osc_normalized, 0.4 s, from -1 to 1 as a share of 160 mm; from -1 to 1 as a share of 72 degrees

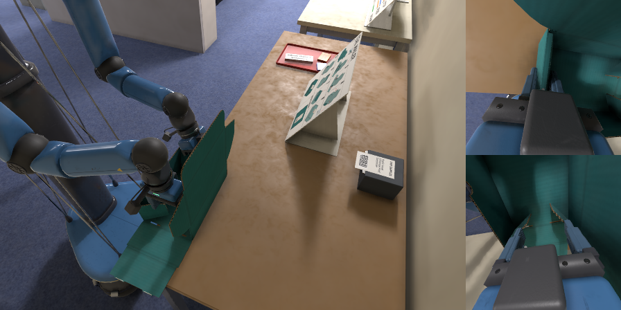R 501 -109 886, 2 1 -100, 100 2 2, 82. L 502 101 839, 45 -13 -89, -3 -99 13, 26. Base. Camera 811 -390 1547, -26 60 -75, 92 40 0

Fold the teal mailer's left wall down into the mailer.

[-0.002, -0.003, 0.037, 0.000, 0.000, 0.000, -0.76, 0.008, 0.065, 0.001, 0.090, 0.005, 0.042, 0.67, -0.001, -0.002, -0.001]
